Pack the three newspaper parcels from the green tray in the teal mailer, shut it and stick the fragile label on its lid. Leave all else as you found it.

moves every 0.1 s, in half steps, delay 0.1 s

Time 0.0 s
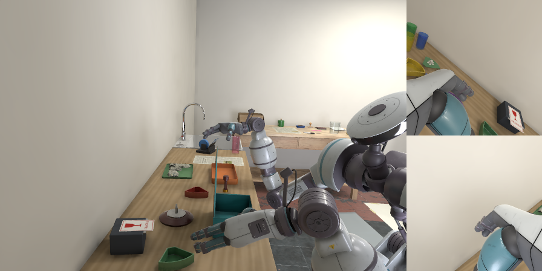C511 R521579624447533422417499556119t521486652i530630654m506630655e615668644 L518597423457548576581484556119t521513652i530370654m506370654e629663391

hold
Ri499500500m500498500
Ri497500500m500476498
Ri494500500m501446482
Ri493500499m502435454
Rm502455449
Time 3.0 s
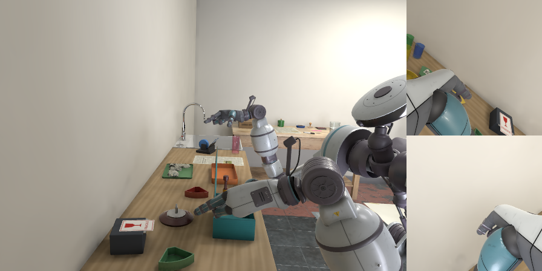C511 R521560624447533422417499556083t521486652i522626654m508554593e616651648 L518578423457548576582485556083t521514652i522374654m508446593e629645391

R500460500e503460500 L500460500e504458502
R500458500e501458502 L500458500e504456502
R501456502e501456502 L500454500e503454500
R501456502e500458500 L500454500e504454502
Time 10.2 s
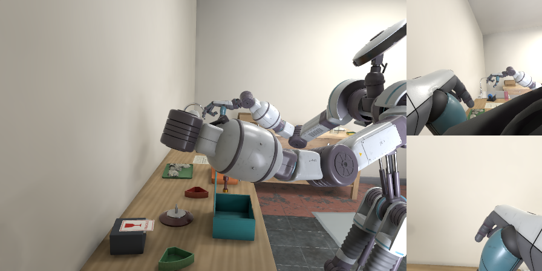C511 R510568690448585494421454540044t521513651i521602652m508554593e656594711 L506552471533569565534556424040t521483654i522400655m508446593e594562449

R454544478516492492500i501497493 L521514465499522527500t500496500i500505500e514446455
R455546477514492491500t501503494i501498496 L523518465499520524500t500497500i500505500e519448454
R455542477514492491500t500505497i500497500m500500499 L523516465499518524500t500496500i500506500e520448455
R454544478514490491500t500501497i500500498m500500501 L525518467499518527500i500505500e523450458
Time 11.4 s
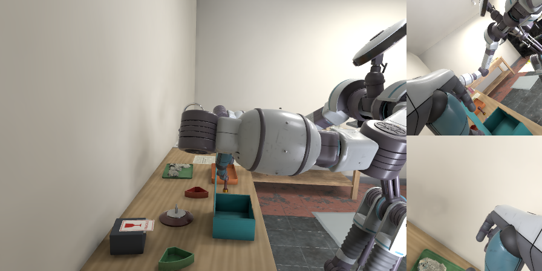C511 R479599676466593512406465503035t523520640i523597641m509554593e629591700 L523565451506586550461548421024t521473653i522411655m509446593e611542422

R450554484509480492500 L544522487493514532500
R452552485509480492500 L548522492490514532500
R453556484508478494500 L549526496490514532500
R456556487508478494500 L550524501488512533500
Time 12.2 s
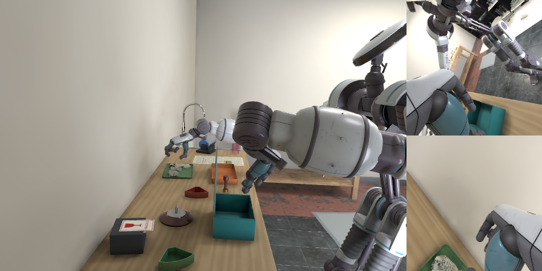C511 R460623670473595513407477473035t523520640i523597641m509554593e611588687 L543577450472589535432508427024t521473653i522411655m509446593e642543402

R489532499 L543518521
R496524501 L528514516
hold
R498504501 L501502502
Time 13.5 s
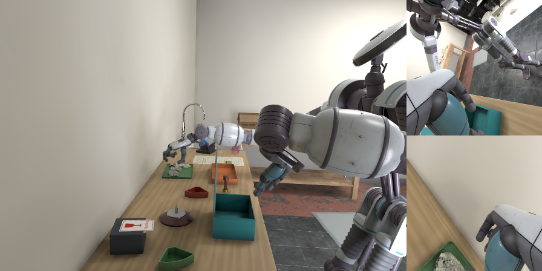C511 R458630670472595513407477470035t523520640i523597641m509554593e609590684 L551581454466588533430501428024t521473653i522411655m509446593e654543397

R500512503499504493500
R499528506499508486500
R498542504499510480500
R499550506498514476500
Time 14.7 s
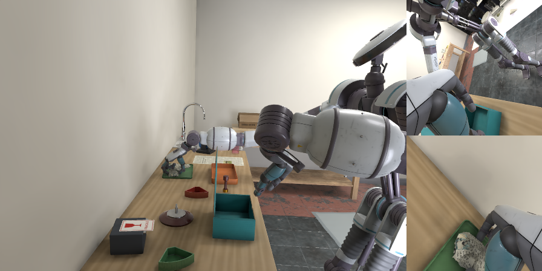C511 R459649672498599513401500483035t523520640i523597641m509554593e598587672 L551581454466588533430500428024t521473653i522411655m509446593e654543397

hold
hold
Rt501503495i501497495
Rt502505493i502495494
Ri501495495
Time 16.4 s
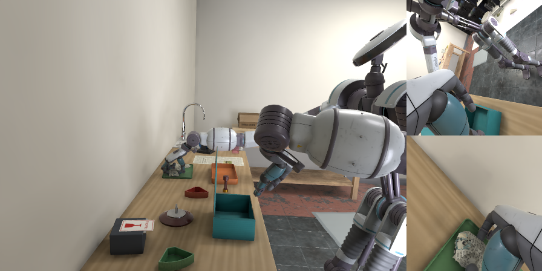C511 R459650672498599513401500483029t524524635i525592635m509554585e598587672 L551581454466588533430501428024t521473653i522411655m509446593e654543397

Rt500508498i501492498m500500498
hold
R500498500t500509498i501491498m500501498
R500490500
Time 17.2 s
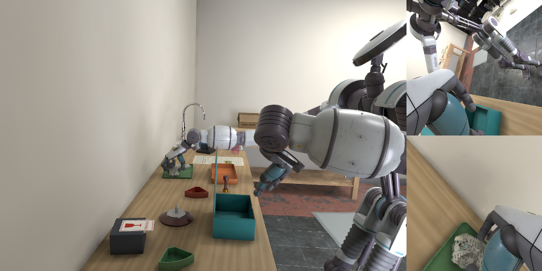C511 R459644672497599513401500483029t524524635i525591635m509556581e599586673 L551581454466588533430501428024t521473653i522411655m509446593e654543397

R524426488499488511500
R549428475497482515500e564514569
R568434460495478519500e582518578
R580446450497478521500
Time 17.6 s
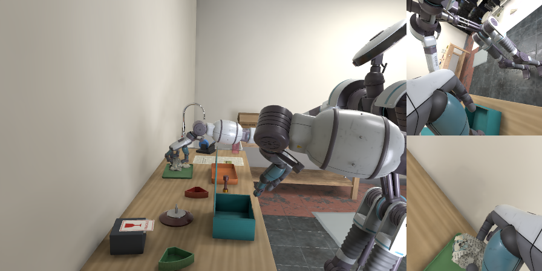C511 R466629668487598512404490474029t524524634i525591635m509556580e607587683 L551581454467588533430501428024t521473653i522411655m509446593e654543397

R585456443497478518500
R584466439497478515500
R583472434497480515500
R584476432499480514500
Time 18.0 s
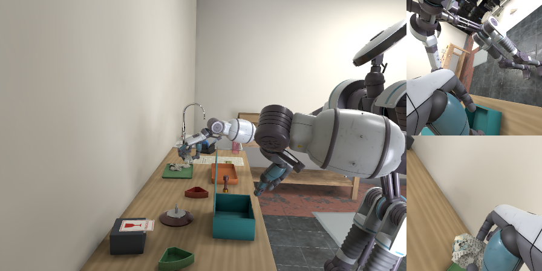C511 R485619654470595507413475458029t524524634i525591635m509556580e629592700 L551581454466588533430501428024t521473653i522411655m509446593e654543397

R582480430499480511500
R579480430499480511500
R578486425499482511500
R576488422499482508500
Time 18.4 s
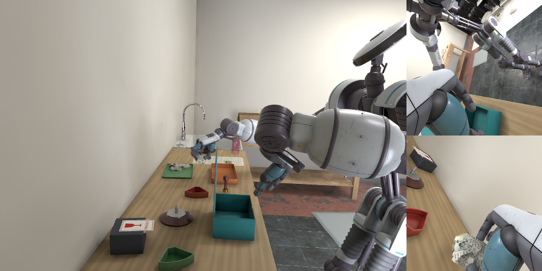C511 R500615641461592503421469448029t524524634i525591635m509556580e639592705 L551581454466588533430501428024t521473653i522411655m509446593e654543397

R572488420501482507500
R569490417501484507500
R568492416502484506500
R565494413502484506500
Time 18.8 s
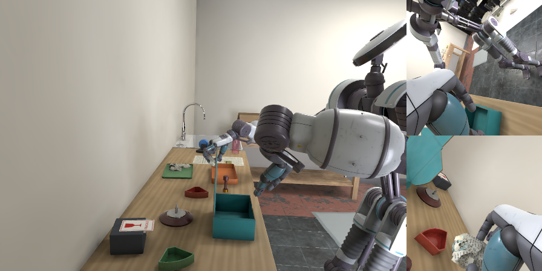C511 R515612624455589499430464439029t524524634i525591635m509556580e646594708 L551581454466588533430501428024t521473653i522411655m509446593e654543397

R561494411503484503500
R557496409503486500500
R552494408503486500500
R551498404503486500500
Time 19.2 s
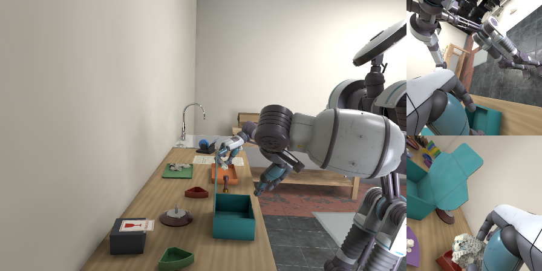C511 R528611605453588497438464431029t524524634i525591635m509556580e647598705 L551581454466588533430500428024t521473653i522411655m509446593e654543397

R545500404504488499500
R543500400505488496500
R537502400503488495500
R530504398504490492500
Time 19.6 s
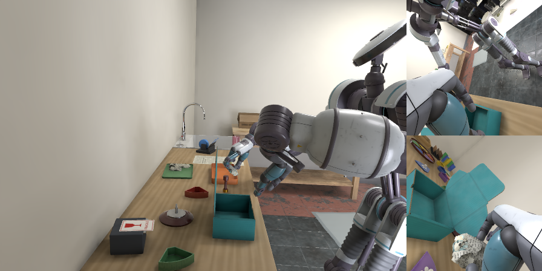C511 R538611584454589495444467424029t524524634i525591635m509556580e642606696 L551581454466588533430500428024t521473653i522411655m509446593e654543397

R525506394504490489500
R519506394504490489500
R513510393504492489500
R506514394504492486500
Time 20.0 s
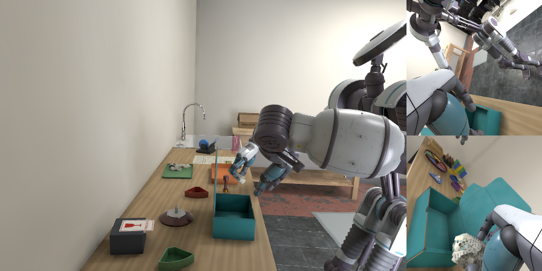C511 R543612562461592495447474419029t524524634i525591635m509556580e630612680 L551581454467588533430500428024t521473653i522411655m509446593e654543397

R499518398504492483500
R491524404504494483500
R488528422501496486500
R491528451
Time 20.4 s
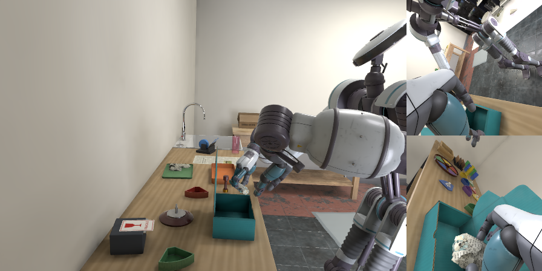C511 R543617540472596497449483416029t524524634i525591635m509556580e617616660 L551581454467588533430500428024t521473653i522411655m509446593e654543397

R495522475
R499512493
hold
hold
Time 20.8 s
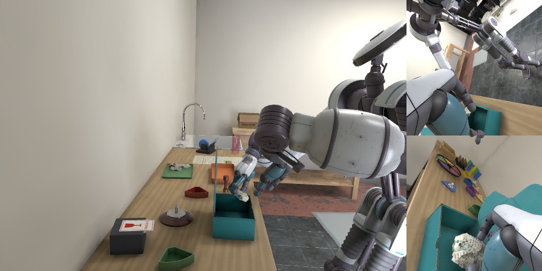C511 R542621536474596497449483416029t524524634i525591635m509556580e615618653 L551581454466588533430500428024t521473653i522411655m509446593e654543397

hold
hold
R496506501506502495500
R493516501513502487500
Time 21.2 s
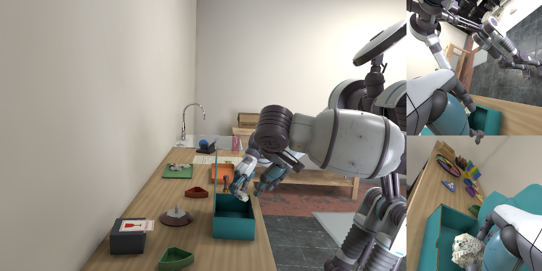C511 R542621536474597497449484416029t524524634i525591635m509556580e615618653 L551581454466588533430501428024t521473653i522411655m509446593e654543397

R492532499517504483500
R492548499517504483500
R494560499
R500566500505500496500
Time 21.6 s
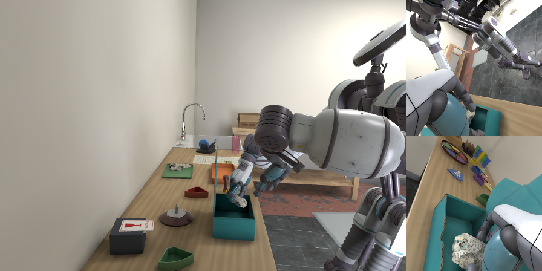C511 R540631536485598509446499416029t524524634i525591635m509556580e611616648 L551581453467588533430501428024t521473653i522411655m509446593e654543397

R501568502
R500558500
R500546500
R500536500
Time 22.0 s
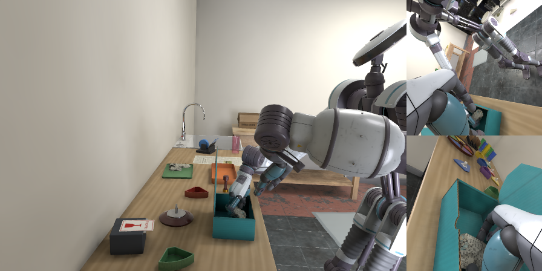C511 R541643536486598510446501416029t524524634i525591635m509556580e615619648 L551581454466588533430500428024t521473653i522411655m509446593e654543397

R500526500
R501522502t500508498i501492498m500500499
R501510502t500503499i500497499
R500500500t500500501i500501500m500500501
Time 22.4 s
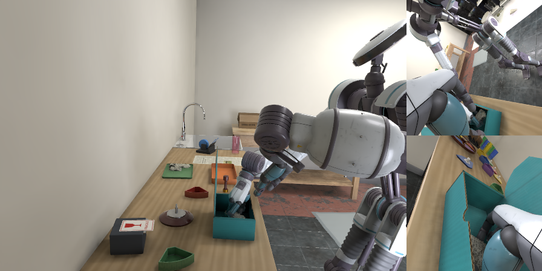C511 R541648536486598510446500416029t524524634i525591635m509556579e617621649 L551581454466588533430501428024t521473653i522411655m509446593e654543397

Rt500499502m500500501
R500498500t498499502i500501500
Rt500498503i500501501
R500498500t497497506i499504506m500499502
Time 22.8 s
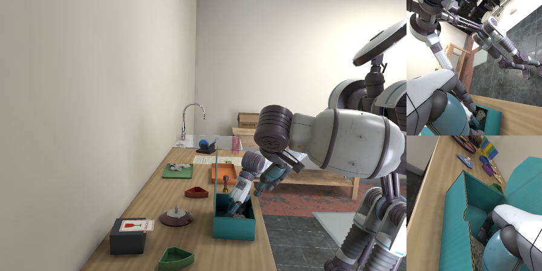C511 R541648536486598510446500416031t523523636i524593635m509556580e617621649 L551581454466588533430501428024t521473653i522411655m509446593e654543397

Rt497497506i498505508m500499507
Rt500498502m500500507
R500498500t501499500m500500508
R500484500m500500506
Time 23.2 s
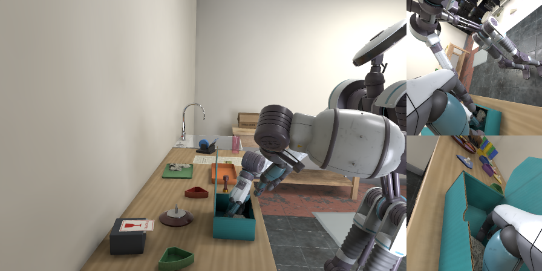C511 R541648536486598510446500416036t522520642i523598643m509555587e617621649 L551581454466588533430501428024t521473653i522411655m509446593e654543397

R500466500i500499500
R500444500m500500502
R502428499
R500414500500502500500
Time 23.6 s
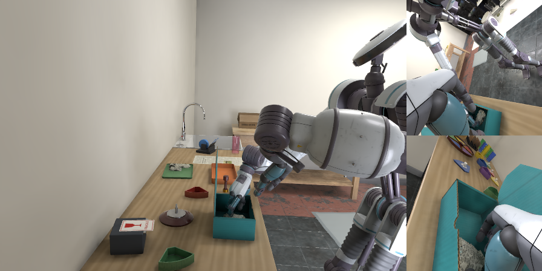C511 R541639536485598510446500416036t522519642i523597644m509554592e615619649 L551581454466588533430501428024t521473653i522411655m509446593e654543397

R500410503498504501500
R505420519495514509500t500500499i500500499
R510440538491524515500
R513458560490530519500t500503500i500497500
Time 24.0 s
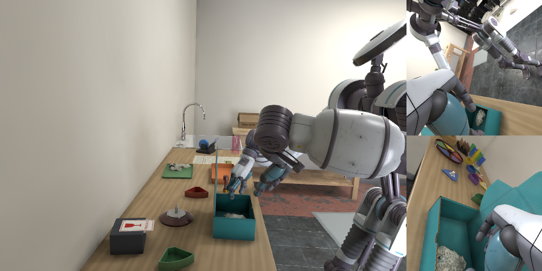C511 R541620540480598507438493422036t522519641i523597643m509554592e612616650 L551581453467588533430501428024t521473653i522411655m509446593e654543397

R514464574490530519500t501500499i500499500
R510472585488532517500t501500498i501500498
R506476593487532516500i500500497
R503482598487532516500t500502500i500499500
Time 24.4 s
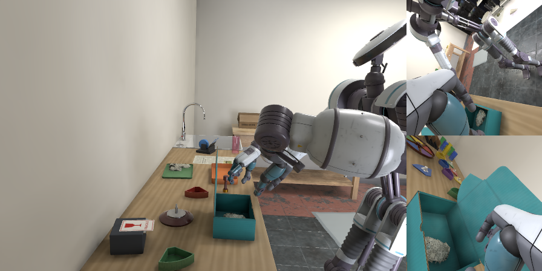C511 R543614555471595504425480437034t523520639i523596642m509554592e620619659 L551581454466588533430501428024t521473653i522411655m509446593e654543397

R500482601487534513500t500501500i499500500e566506562
R495486605486534511500t500500499i500500499e567502559
R489488607486534511500e567502556
R485494608486534509500
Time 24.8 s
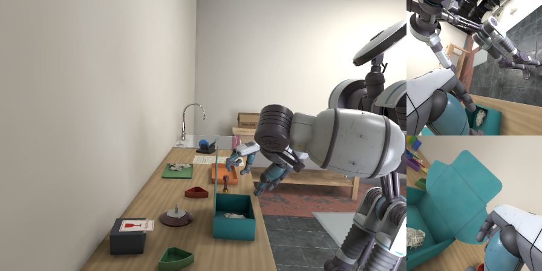C511 R542610576463593502415467460033t523521639i523595640m509554592e635620672 L551581454466588533430500428024t521473653i522411655m509446593e654542397

R481494609485534507500
R476496610485534507500t500500499i500500499
R475498608487532506500t500501500i500499500
R469500608487532503500t500501499i500499499
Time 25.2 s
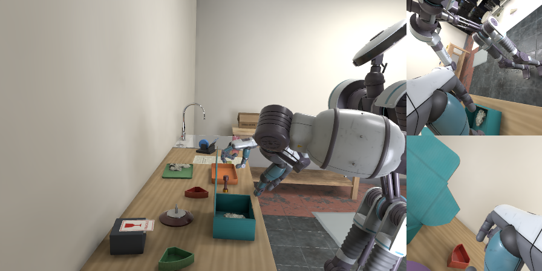C511 R538608599459591501410459486033t523521638i523595640m509554592e648621682 L551581454466588533430501428024t521473653i522411655m509446593e654543397

R465502606486534501500e532498517
R463504606486534501500i500500499
R461504604487532500500
R457508602489532499500
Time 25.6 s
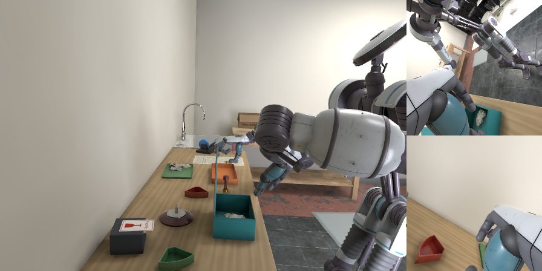C511 R530608622458591500410458512032t523522637i524594639m509554592e656620686 L551581454466588533430500428024t521473653i522411655m509446593e654542397

R453508601489534499500e495504494
R452510599487534497500
R449512599489532496500
R445512597491532495500
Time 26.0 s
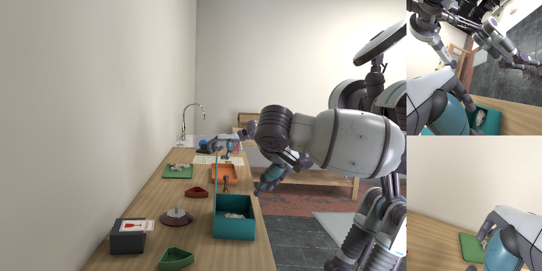C511 R519610646460592501416463539032t523522637i524595639m509554592e655621685 L551581454466588533430500428024t521473653i522411655m509446593e654543397

R444512595491532495500e459496485
R442514594491534495500e453494484
R438516592492534494500e445492480
R436518589492532491500e437488477
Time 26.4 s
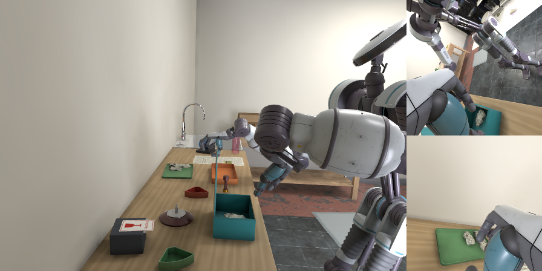C511 R507613666465594503426471561032t523522637i524595639m509554592e645620681 L551581454466588533430500428024t521473653i522411655m509446593e654543397

R433518589492532491500e431482476
R432522587494534492500e428478476
R432524584495534491500
R429526581497534490500
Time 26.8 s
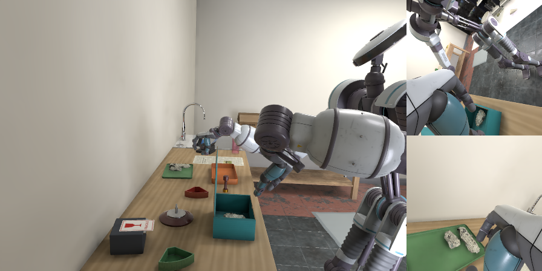C511 R495617683472596504439478577032t523522637i524595639m509554592e634617678 L551581454466588533430500428024t521473653i522411655m509446593e654543397

R425524579497534490500
R426530576497534490500
R424532575498534488500
R430536566501532489500
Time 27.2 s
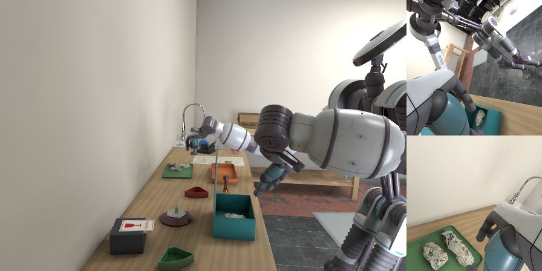C511 R480623700481598507459486590032t523522637i524595639m509554592e615608671 L551581454466588533430500428024t521473653i522411655m509446593e654543397

R436534555502530490500
R454534538502522493500
R471530524502512496500
R486524511
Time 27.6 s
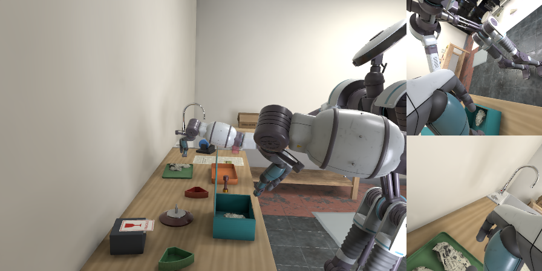C511 R469630711490599509475489596032t523522637i524595639m509554592e596592663 L551581454466588533430500428024t521473653i522411655m509446593e654543397

hold
hold
R499500498
hold
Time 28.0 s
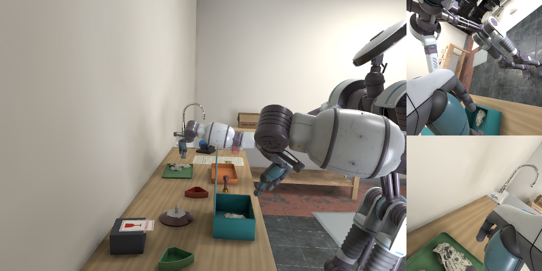C511 R468632712490599510476488596032t523522637i524595639m509554592e594589661 L551581454466588533430500428024t521473653i522411655m509446593e654543397

hold
R501514502497504500500
R505530503493510498500
R508550504487516497500
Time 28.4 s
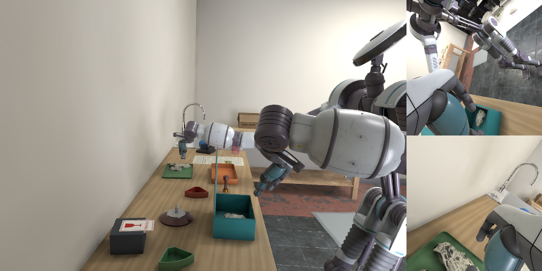C511 R468635712491599508479490597032t523522637i524595639m509554592e593589660 L551581454466588533430500428024t521473653i522411655m509446593e654543397

R508562504485518497500
R507558502487516497500
R504544502493510498500
R501532502497504500500
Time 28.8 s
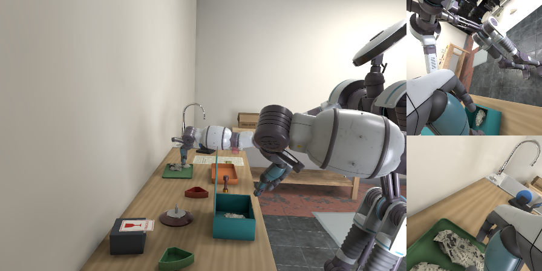C511 R469646713493600500490499599032t523522637i524595639m509554592e589585658 L551581454466588533430500428024t521473653i522411655m509446593e654543397

R500528500498502501500
R500518500
hold
R500506500
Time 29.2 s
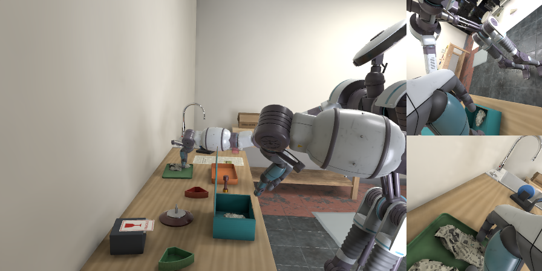C511 R469650713493600499491500600032t523522637i524594638m509554592e588583657 L551581454466588533430500428024t521473653i522411655m509446593e654543397

hold
Rt501500499i500500499
Rt501504496i501496497
Rt501507497i501493498
Rt501509498i501496499
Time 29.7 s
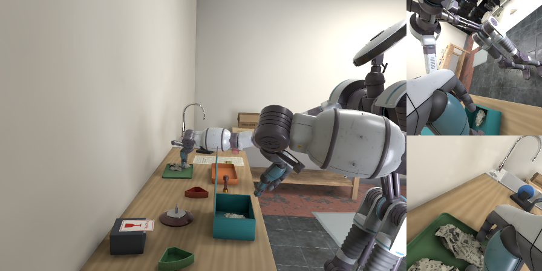C511 R469650713493600500491500600030t524523635i524592636m509554592e588583657 L551581454466588533430501428024t521473653i522411655m509446593e654543397

Rt500498501
Rt500499501i501496498m500500499
Rm500500497
Rt500504498i500495499m500500496
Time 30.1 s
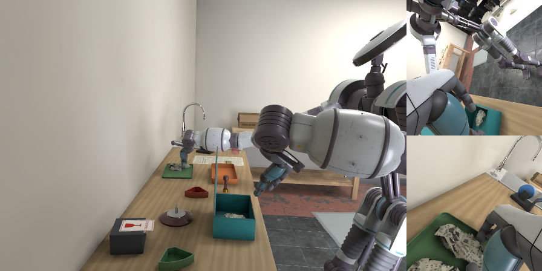C511 R469651713493600499491500600026t524525635i525589635m509554592e588583657 L551581454466588533430501428024t521473653i522411655m509446593e654543397

Ri500496500
Rm500500498
hold
R500500500
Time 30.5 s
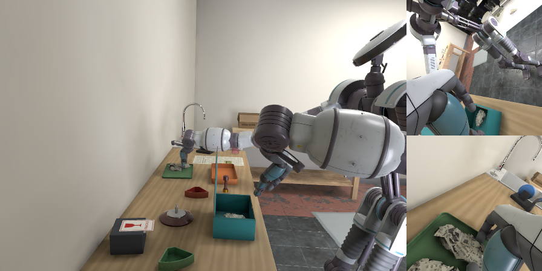C511 R469650713493600499491500600024t524526634i525587635m509555588e588583657 L551581454466588533430500428024t521473653i522411655m509446593e654543397

hold
hold
R500496500
R500488500
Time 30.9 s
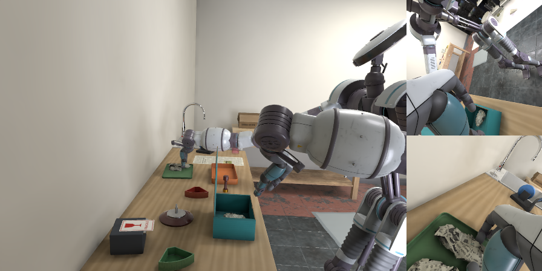C511 R469650713493600499491500600023t524527633i525587635m509555588e588583657 L551581454466588533430501428024t521473653i522411655m509446593e654543397

R500476500t501504499i501496499
R500460500
R503442497501496502500t500504499i501495499m500500499
R509428492504488507500i501494498m500500498e543544530
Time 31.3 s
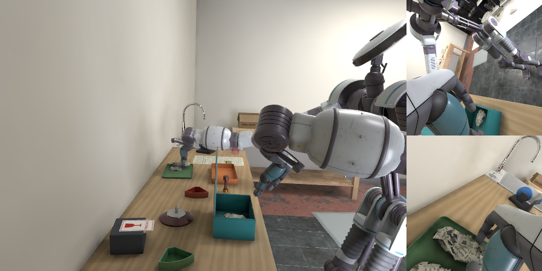C511 R469644712492600499491500600022t525528633i526586635m509555588e590585658 L551581454466588533430501428024t521473653i522411655m509446593e654543397

R523432481505480512500t500504499m500500498
R536440468504476515500t500505498i501493497m500500498
R545448458506474516500
R555452444507472518500t500506497i501492497m500500498
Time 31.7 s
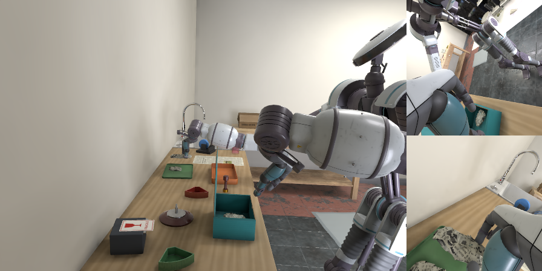C511 R474630708483599501477495597022t525528634i526586635m509555585e605601666 L551581454466588533430501428024t521473653i522411655m509446593e654543397

R562456431507470518500
R567462421508468516500t500507497i501491497m500500498e601564531
R569466417511466517500e598554531
R568472416510468515500t500508497i502490496m500501498e592546528
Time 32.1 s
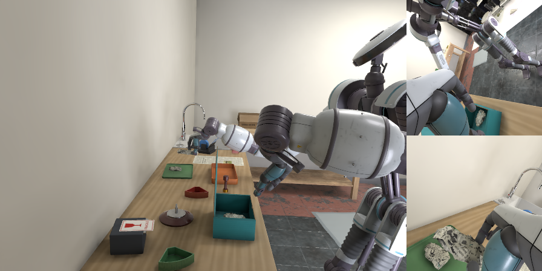C511 R486621695471596503460485590022t525528634i525586635m509555583e621613671 L551581454466588533430501428024t521473653i522411655m509446593e654543397

R567478411510468512500e586538523
R564480411512468511500t500509497i502489496m500501498e581530519
R563482410512470511500e575524519
R560486406512470511500e569520518
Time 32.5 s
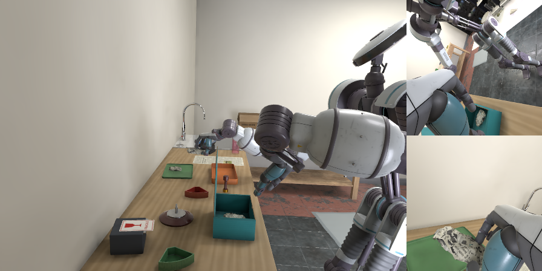C511 R500615677461592504442472577022t525528634i525586636m509556581e640621676 L551581454466588533430501428024t521473653i522411655m509446593e654543397

R559490405512470508500m500500498e562516516
R558490403514470507500e554510515
R555492403514470507500e547506513
R553494400512470505500e539504512
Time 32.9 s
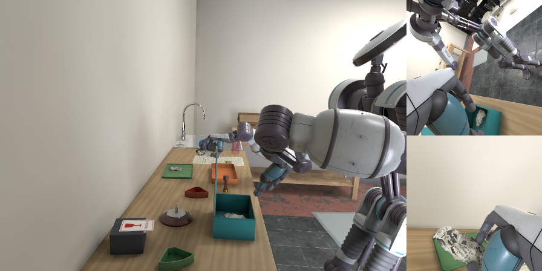C511 R512612657453588504430461559022t525528634i525586636m509556579e653625679 L551581454466588533430501428024t521473653i522411655m509446593e654543397

R550494400514472504500e529502510
R547498399514472501500e521500506
R543500398514472501500e513500503
R542500396513470500500e504500502
